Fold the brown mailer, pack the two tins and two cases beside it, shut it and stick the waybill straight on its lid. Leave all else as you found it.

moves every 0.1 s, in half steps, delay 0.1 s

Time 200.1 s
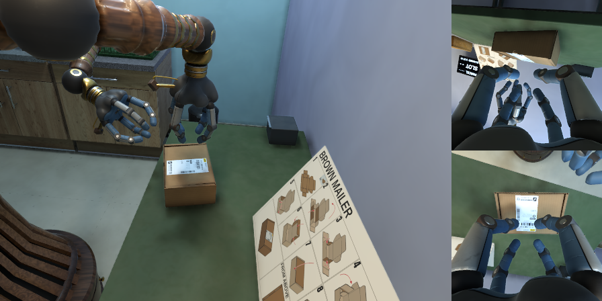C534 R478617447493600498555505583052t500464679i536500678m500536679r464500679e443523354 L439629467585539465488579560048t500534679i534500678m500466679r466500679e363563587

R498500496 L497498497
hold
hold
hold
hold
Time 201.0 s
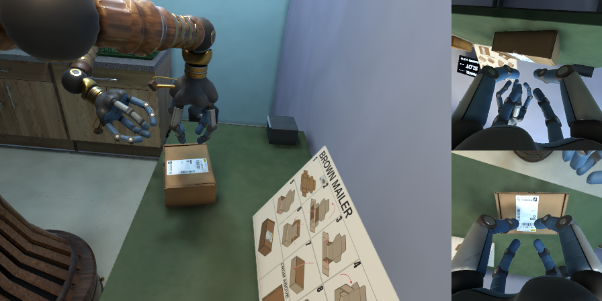C534 R478617447493600498555505583052t500464679i536500678m500536679r464500679e443523354 L439628467585539465488579560048t500534679i534500678m500466679r466500679e363563587

hold
hold
hold
hold
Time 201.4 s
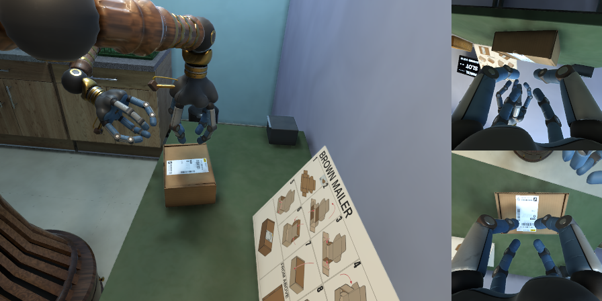C534 R478617447493600498555505583052t500464679i536500678m500536679r464500679e443523354 L439628467585539465488579560048t500534679i534500678m500466679r466500679e363563587

done
